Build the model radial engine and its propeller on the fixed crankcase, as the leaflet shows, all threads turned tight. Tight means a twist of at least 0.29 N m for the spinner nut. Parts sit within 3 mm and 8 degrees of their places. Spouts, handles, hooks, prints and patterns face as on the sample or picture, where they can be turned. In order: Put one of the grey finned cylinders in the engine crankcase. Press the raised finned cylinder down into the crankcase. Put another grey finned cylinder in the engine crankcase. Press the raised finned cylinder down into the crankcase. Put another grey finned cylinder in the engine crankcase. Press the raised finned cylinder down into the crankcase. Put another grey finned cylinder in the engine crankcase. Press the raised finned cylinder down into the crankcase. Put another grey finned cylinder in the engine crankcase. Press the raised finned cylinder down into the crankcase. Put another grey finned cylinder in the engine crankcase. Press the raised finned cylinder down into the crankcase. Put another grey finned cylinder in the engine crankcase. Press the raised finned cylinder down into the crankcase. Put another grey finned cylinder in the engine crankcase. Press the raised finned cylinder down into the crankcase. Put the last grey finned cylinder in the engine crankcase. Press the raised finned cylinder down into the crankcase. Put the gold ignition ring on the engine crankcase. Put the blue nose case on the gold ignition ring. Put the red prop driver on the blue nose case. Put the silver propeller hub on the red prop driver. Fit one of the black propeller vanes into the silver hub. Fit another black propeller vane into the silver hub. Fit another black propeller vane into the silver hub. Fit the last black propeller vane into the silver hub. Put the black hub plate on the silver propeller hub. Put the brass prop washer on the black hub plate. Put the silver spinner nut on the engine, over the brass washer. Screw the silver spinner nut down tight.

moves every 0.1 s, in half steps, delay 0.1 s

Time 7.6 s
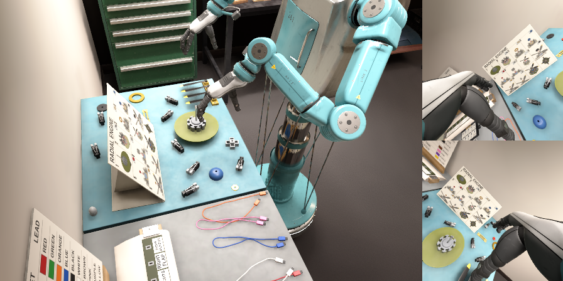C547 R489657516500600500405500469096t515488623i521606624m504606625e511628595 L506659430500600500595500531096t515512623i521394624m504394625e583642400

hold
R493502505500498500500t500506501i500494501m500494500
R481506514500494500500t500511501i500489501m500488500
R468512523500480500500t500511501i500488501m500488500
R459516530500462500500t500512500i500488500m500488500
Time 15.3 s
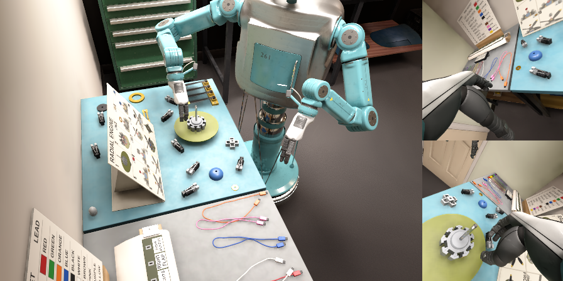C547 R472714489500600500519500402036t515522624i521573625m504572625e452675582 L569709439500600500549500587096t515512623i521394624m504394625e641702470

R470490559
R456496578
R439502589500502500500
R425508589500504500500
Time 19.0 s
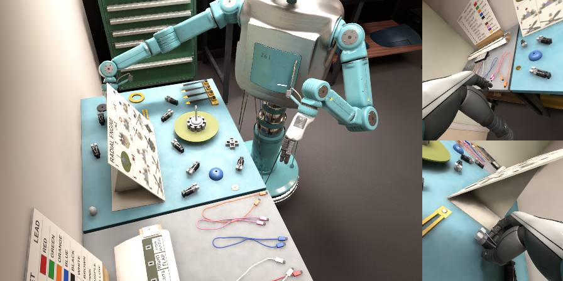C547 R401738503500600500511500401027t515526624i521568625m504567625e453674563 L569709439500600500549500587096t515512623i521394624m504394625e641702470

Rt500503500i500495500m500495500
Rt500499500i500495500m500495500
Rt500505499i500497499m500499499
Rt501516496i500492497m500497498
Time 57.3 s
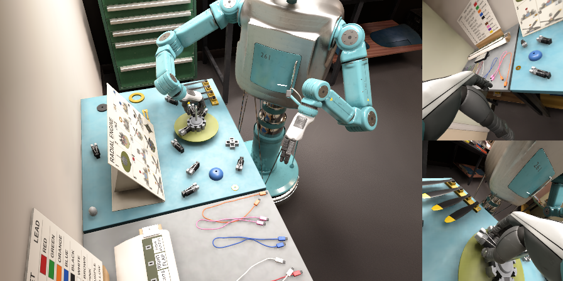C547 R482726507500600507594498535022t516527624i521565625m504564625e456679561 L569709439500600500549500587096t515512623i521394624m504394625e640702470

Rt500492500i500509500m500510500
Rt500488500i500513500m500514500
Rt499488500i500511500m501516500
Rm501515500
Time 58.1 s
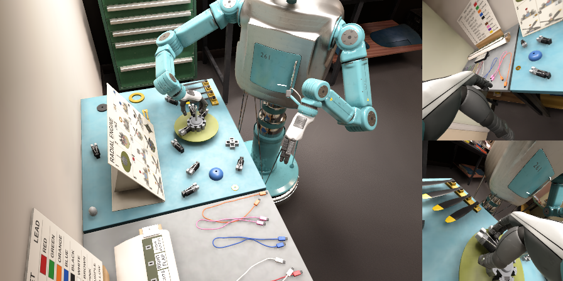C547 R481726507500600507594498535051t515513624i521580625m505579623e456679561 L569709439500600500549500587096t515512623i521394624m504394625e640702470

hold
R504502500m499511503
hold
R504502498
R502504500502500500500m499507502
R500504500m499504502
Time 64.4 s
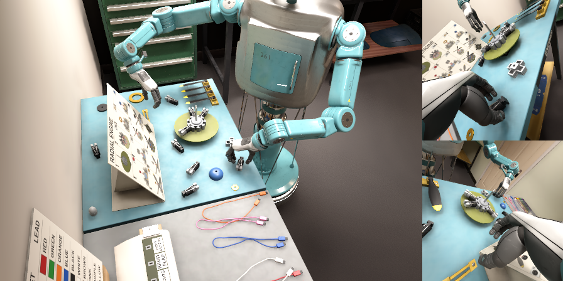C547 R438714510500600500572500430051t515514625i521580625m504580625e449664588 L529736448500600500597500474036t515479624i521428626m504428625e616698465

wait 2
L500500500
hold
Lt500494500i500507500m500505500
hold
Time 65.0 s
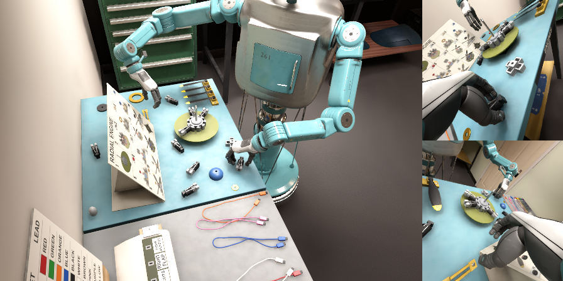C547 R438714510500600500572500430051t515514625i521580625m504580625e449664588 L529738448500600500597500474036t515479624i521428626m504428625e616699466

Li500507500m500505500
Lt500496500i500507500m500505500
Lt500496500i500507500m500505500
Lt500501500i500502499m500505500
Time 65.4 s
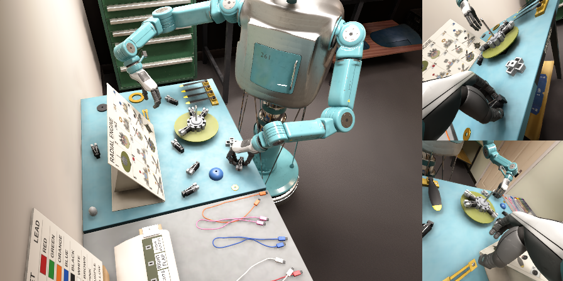C547 R438714510500600500572500430051t515514625i521580625m504580625e449664588 L529738448500600500597500474023t515473624i521436626m504434625e616699466

Lm500506500
Lt501492498i500507498m500502499
Lt502481495i499513497m500503498
Lt503472491i499518494m500505497
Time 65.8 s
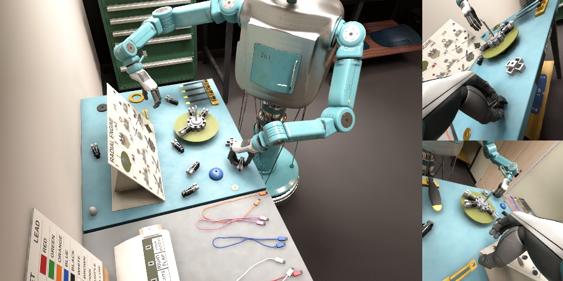C547 R438714510500600500572500430051t515514625i521580625m504580625e449664588 L529738448500600500597500474021t515474625i521438625m504438626e616699466

L500490500t503472491i499519493m500507497
L500472500m500508496
L493456507500498502500i499520492
L480452520500494500500t503473490
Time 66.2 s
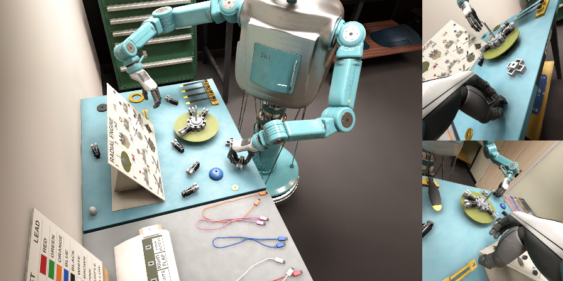C547 R438714510500600500572500430051t515514625i521580625m504580625e449664588 L529735448500600500597500474018t515472624i522439626m504438625e616698465

L462454539500482500500
L442458557500464500500
L431466568500448500500
L429472574500438500500
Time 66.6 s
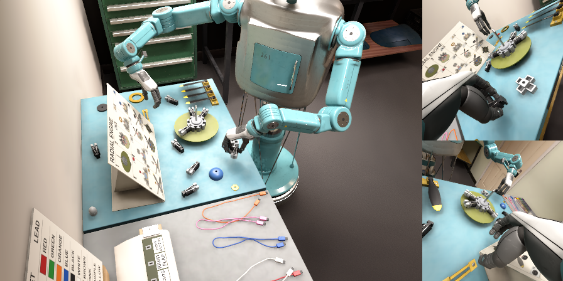C547 R438714510500600500572500430051t515514625i521580625m504580625e449664588 L522726455500600500599500488018t514472624i523440626m504437625e611698466

L427476573500434500500
L427480573500434500500e416502554
L427486571500438500500t505473490e416480536
L429490572498448502500e420462520
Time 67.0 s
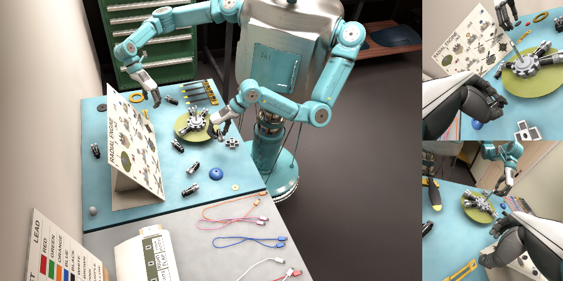C547 R438714510500600500572500430051t515514625i521580625m504580625e449664588 L506720471500600501594499534018t514472624i523440626m504437625e596700477

L440500559498464502500e435458512
L458514540500482502500e459468506
L478518522502494500500e480482502
L491510507502498500500e494494499
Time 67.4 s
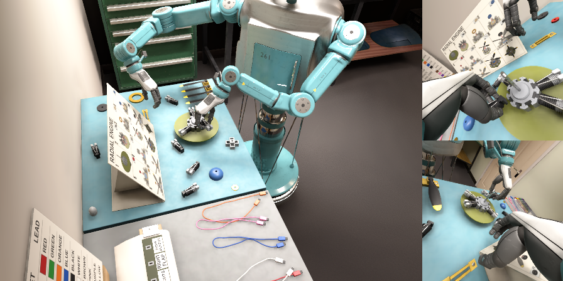C547 R438714510500600500572500430051t515514625i521580625m504580625e449664588 L493721483500600499581500558018t514472624i523440626m504437625e582693480

L498502502
hold
hold
L500502498500496502500
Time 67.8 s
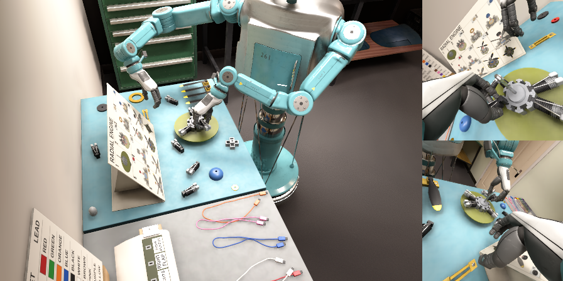C547 R438714510500600500572500430051t515514625i521580625m504580625e449664588 L492722484500600500581500559018t514472624i523440626m504437625e581692480

L500504498502492504500e503498492
L500506498502490504500
L500506496502490504500t506473490i497520491m501508497e503494490
L500508498502492502500
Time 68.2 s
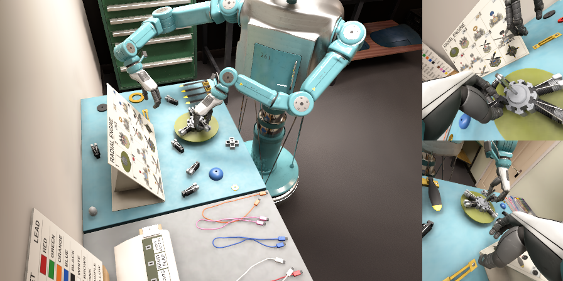C547 R438714510500600500572500430051t515514625i521580625m504580625e449664588 L492723484497600501577502563018t515472624i523440626m504437625e581692479

L500508498e501492490
L502508500e501490488
L502504500498500500500e499488488
L500504500496500498500e495486493
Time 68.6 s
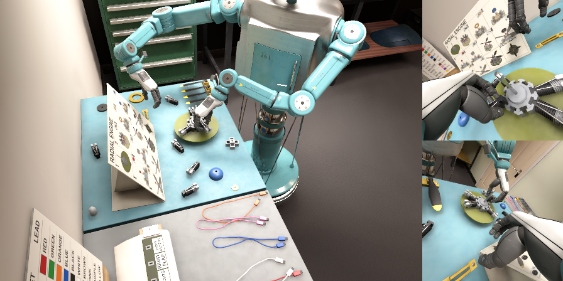C547 R438714510500600500572500430051t515514625i521580625m504580625e449664588 L492724484496600501576502565018t516472624i524440626m505438625e582690477

L496506500494500495500e488484495
L496506500492500495500e488484497
L500508502492500495500
L500510502493500493500e490486499
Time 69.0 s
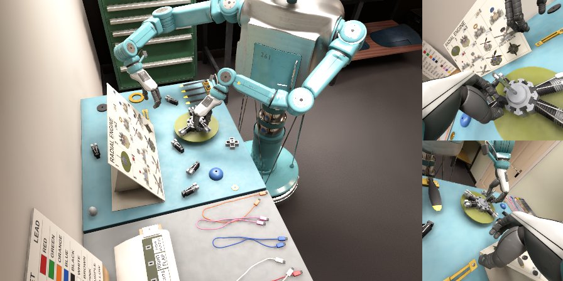C547 R438714510500600500572500430051t515514625i521580625m504580625e449664588 L492724484499600497576503565018t515472624i524441625m505438625e580687476

L500512502495500493500e488484497
L500512502496500496500
hold
L502510500
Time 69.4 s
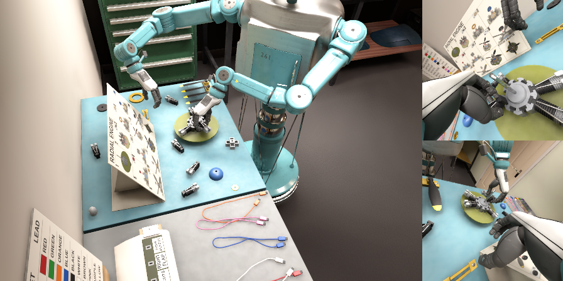C547 R438714510500600500572500430051t515514625i521580625m504580625e449664588 L492724484501600493576503565018t515472624i524441625m505438625e578684475

hold
Lt506473490i496521491m500507497
L502510500502500500500
L502506500504500502500e505496490
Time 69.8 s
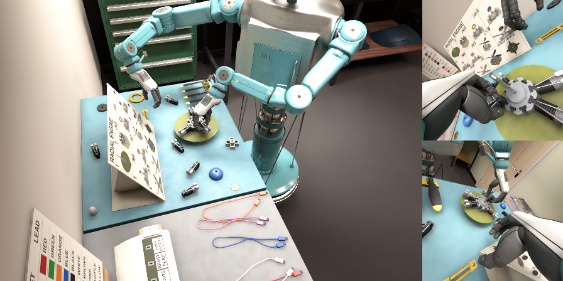C547 R438714510500600500572500430051t515514625i521580625m504580625e449664588 L492724484501600493576503565018t516472624i525441625m505438625e578684475

L502500500506500503500e507492485
L502498498508500505500e507492485
L502494498508500505500
L502490498508500505500e507488485
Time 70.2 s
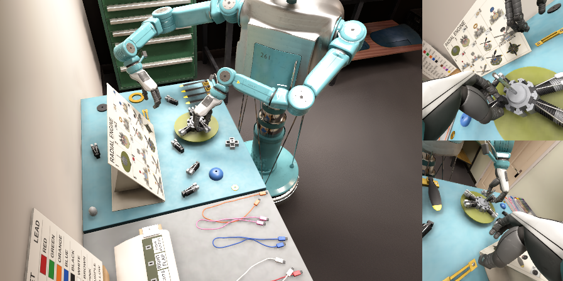C547 R438714510500600500572500430051t515514625i521580625m504580625e449664588 L492724484498600498576502566018t516473624i526441625m505438625e579683473

L500492498506500505500t506472490i494522490e505488486
hold
Li496521491
Li502519493m500502499
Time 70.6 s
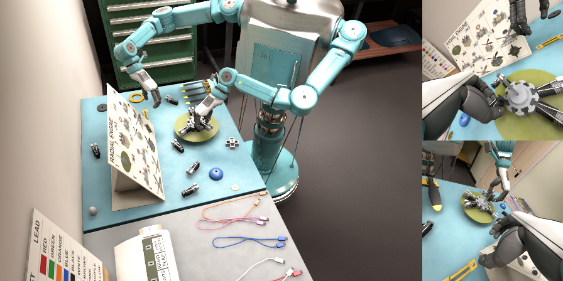C547 R438714510500600500572500430051t515514625i521580625m504580625e449664588 L492723484496600501575502566017t519473624i516440625m505441624e581681470

Lt502472490i504517494m500504498
L500500500500502500500
L500500502500510498500t499474491i502521492e501486488
L498500500500518498500e502472478
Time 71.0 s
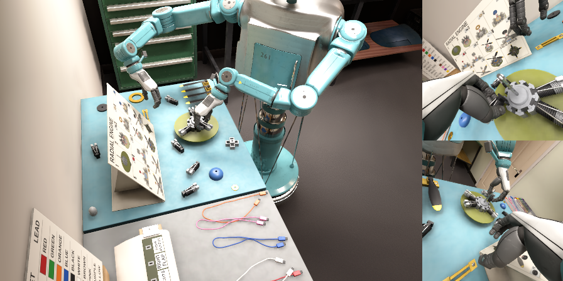C547 R438714510500600500572500430051t515514625i521580625m504580625e449664588 L492723484496600501576502564017t520472624i519438626m505440624e581681470

L498500500500522498500e504466474
L498500500502524498500e506468476
L498500500502524498500t499474491
L498500500500524498500
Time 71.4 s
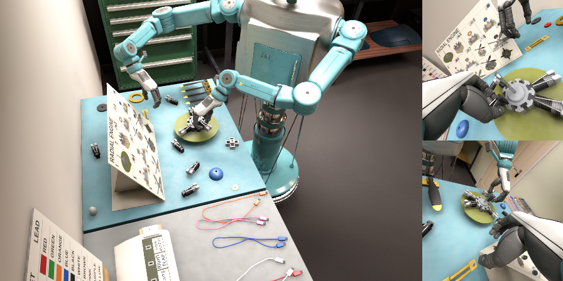C547 R438714510500600500572500430051t515514625i521580625m504580625e449664588 L492723484498600502586500551017t519472624i519439626m505440624e581675465

L500502500500524498500
L500502500502520498500t499474491m500506498
L498500500502512498500
hold
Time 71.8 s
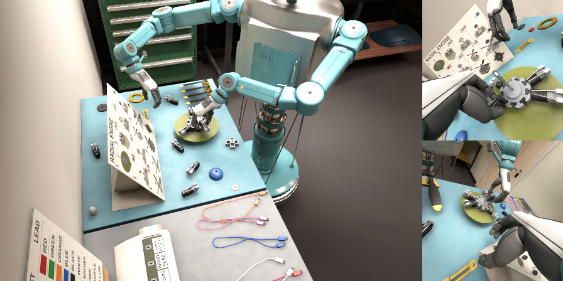C547 R438714510500600500572500430051t515514625i521580625m504580625e449664588 L492723484500600503593499537018t516472624i519439626m505439624e583673463

hold
hold
L502500500498494502500
L502500500494488501500
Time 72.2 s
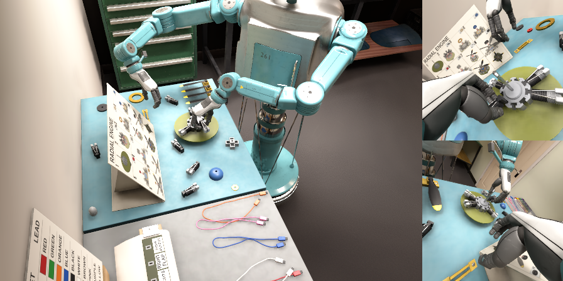C547 R438714510500600500572500430051t515514625i521580625m504580625e449664588 L492723484500600503593499537018t515472624i519439626m504439625e583673463

L502502502494486501500t500474491m500507497
L500502504494486503500
L502502502494486501500
L502502500494488501500e491498505
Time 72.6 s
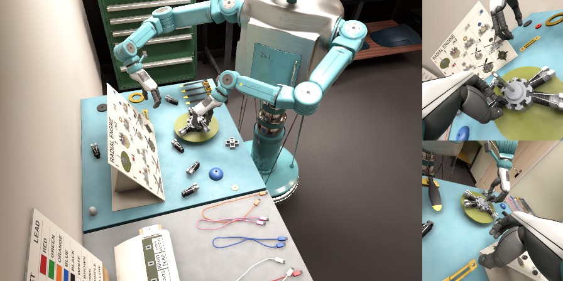C547 R438714510500600500572500430051t515514625i521580625m504580625e449664588 L492723484498600499589502546018t514472624i519439626m504439625e582674465

L500504500496490502500
L500506500498494502500
L500506500498496500500
L498506500498498498500
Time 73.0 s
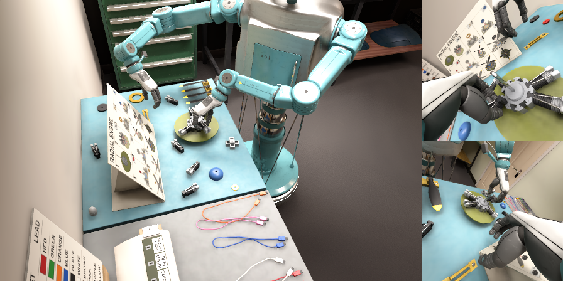C547 R438714510500600500572500430051t515514625i521580625m504580625e449664588 L492724484497600496586504551018t513472624i519439626m504439625e581674466

L500504500498500498500
L504504498
L504504500498500498500
L504504502t504474491m500509496
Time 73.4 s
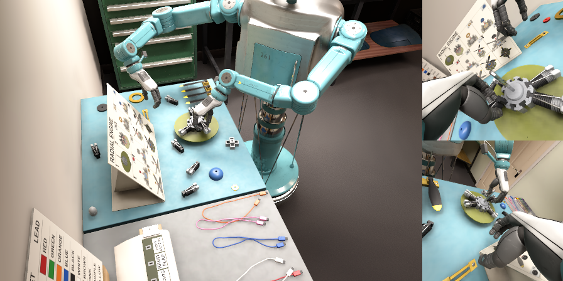C547 R438714510500600500572500430051t515514625i521580625m504580625e449664588 L492724484498600495585504552018t513472624i519440626m504438625e580674466

L500504504498500498500
L498504502496500498500
L498506502494500497500
L498508500492502495500
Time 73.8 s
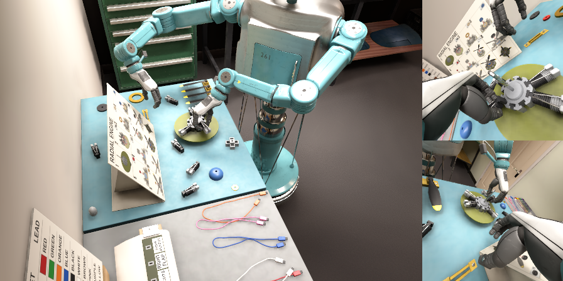C547 R438714510500600500572500430051t515514625i521580625m504580625e449664588 L492724484500600493585504552018t513472624i519440626m504439625e579674467

L498508500493502493500
L500510502493500493500
hold
hold
